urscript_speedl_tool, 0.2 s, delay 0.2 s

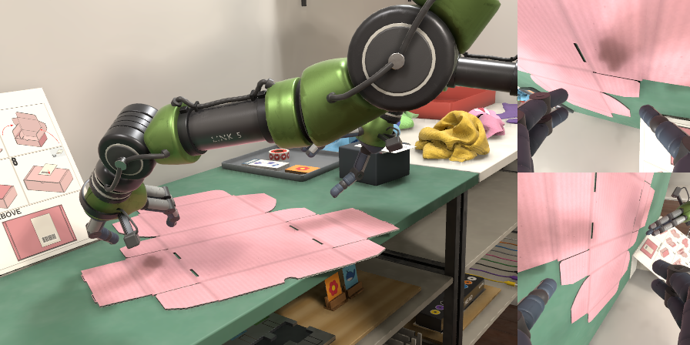R 105 278 1038, -80 55 -23, -42 -79 -44, 106, tips 0 -62 146, 12 61 147, -12 61 147. L -207 311 879, 10 66 75, -94 30 -13, 79, tips 0 49 146, 12 -47 147, -12 -47 147. Base. Camera 1189, -1 26 97, 100 6 0

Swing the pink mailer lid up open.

speedl(in_tool([0.053, -0.029, 0.019, 0.00, 0.00, 0.00]), a=5) # right
rq_move(42) # right
set_thumb([0.000, 0.000, 0.000]) # right
set_index([0.000, 0.000, 0.000]) # right
set_middle([0.000, 0.000, 0.000]) # right
speedl(in_tool([0.060, -0.042, 0.031, -0.01, -0.01, -0.01]), a=5) # left
rq_move(95) # left
set_thumb([0.000, 0.000, 0.000]) # left
set_index([0.000, 0.000, 0.000]) # left
set_middle([0.000, 0.000, 0.000]) # left
set_base([0.000, 0.000, 0.00])
